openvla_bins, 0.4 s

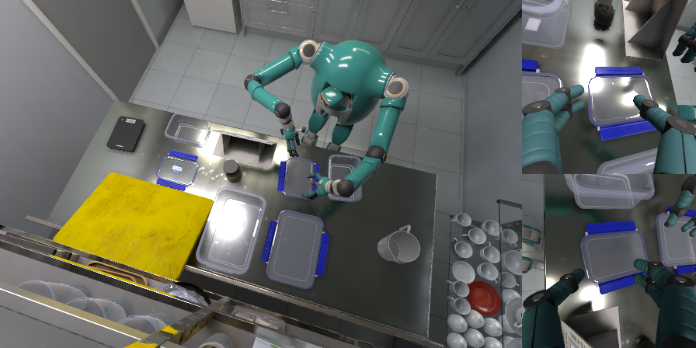R 183 -131 1358, 35 68 64, -28 73 -62, 70, tips 0 -44 146, 12 43 147, -12 43 147. L 225 54 1293, -54 -3 84, 28 -95 15, 70, tips 0 44 145, 12 -43 147, -12 -43 147. Base. Camera 2246, -4 -35 -93

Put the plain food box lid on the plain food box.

143 142 161 128 127 126 142 128 128 128 128 128 128 128 128 128 119 141 163 129 126 126 142 128 128 128 128 128 128 128 128 128 128 128 128
